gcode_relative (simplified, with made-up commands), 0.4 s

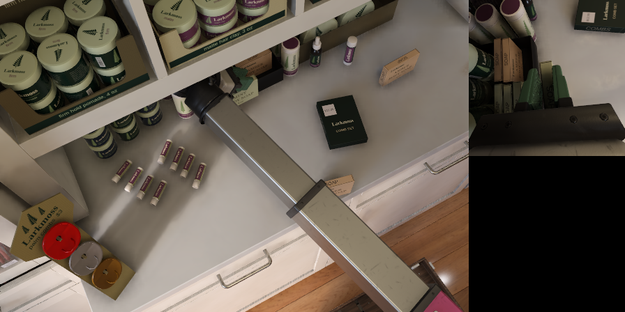R 942 156 1054, 1 -79 -62, -100 -1 0, 19. Camera 291 435 2041, 43 -15 -89, -46 -88 -8

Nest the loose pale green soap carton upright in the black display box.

G91 G1 X42.8 Y12.7 Z-2.3 A0.0 B0.0 C-0.5 S15.0
